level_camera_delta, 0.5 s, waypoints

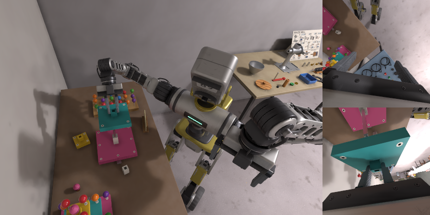R -166 640 592, 20 73 -65, 96 0 29, 28. L 235 457 237, 0 100 0, 80 0 -60, 110. Base. Camera 962, 6 71 70, 100 -9 0

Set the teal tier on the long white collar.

R481528528500500499472 L500500500
